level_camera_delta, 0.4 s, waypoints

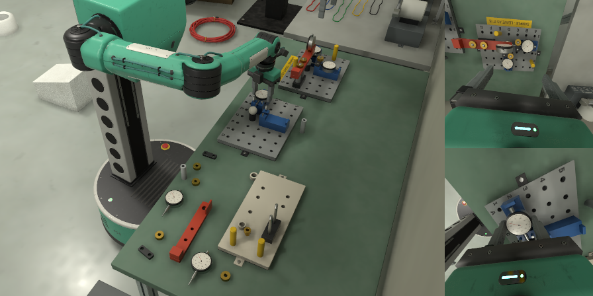R 143 959 1237, 0 100 0, 75 0 -66, 55. L 392 756 1499, 0 100 0, 53 0 85, 110. Base. Camera 1028, 0 71 71, 100 0 0

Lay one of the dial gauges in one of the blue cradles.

R500504500500499500490 L499499500500500500500 B500500500
